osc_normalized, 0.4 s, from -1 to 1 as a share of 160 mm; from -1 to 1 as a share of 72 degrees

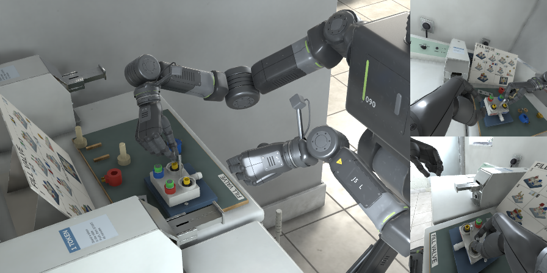R 495 -255 111, -35 35 -87, 71 71 -1, 0, tips 15 38 124, 16 56 126, 6 44 68, -10 41 60, -21 40 54. L 430 -42 214, 7 -82 -58, -100 -8 0, 6, tips 15 -31 124, 15 -63 126, 6 -43 74, -10 -40 66, -21 -39 59. Base. Camera 1008 991 1141, -35 -73 -59, -89 46 -3

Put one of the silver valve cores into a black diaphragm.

[-0.004, 0.001, -0.018, -0.001, -0.006, 0.000, 1.00, 0.000, 0.000, 0.000, 0.000, 0.000, 0.000, 0.000, 0.000, 0.000, 0.000, 0.000, 0.000, 0.000, 0.000, 0.000, -0.001, -0.003, 0.000, 0.000, 0.000, 0.000, 0.86, 0.000, 0.000, 0.000, 0.000, 0.000, 0.000, 0.000, 0.000, 0.000, 0.000, 0.000, 0.000, 0.000, 0.000, 0.000, 0.000, 0.000, 0.000]
